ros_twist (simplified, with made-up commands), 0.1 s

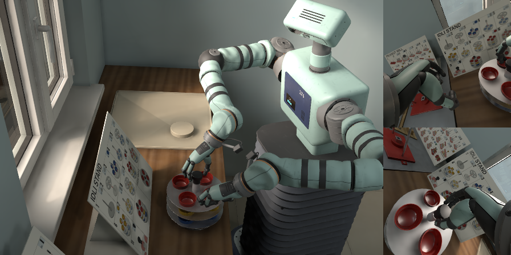R 503 149 172, -1 -1 -100, 99 17 -1, 41, tips 12 13 105, 18 66 105, 3 66 105. L 515 330 232, 1 -35 -94, -100 1 -2, 26, tips 13 -13 91, 13 -66 92, 6 -37 63. Base. Camera 841 1094 1070, -25 -77 -58, -96 28 5

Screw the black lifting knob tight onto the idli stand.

right_twist: {linear: {x: -0.001, y: -0.003, z: 0.002}, angular: {x: 0.01, y: 0.02, z: 2.16}}
right_gripper: {position: 0.041}
right_thumb: {thumb_x: 0.000, thumb_y: 0.000, thumb_z: 0.000}
right_index: {index_x: 0.000, index_y: 0.000, index_z: 0.000}
right_middle: {middle_x: 0.000, middle_y: 0.000, middle_z: 0.000}
left_twist: {linear: {x: 0.001, y: -0.005, z: 0.001}, angular: {x: 0.00, y: 0.00, z: 0.00}}
left_gripper: {position: 0.026}
left_thumb: {thumb_x: 0.000, thumb_y: 0.000, thumb_z: 0.000}
left_index: {index_x: 0.000, index_y: 0.000, index_z: 0.000}
left_middle: {middle_x: 0.000, middle_y: 0.000, middle_z: 0.000}
cmd_vel: {linear: {x: 0.000, y: 0.000}, angular: {z: 0.00}}
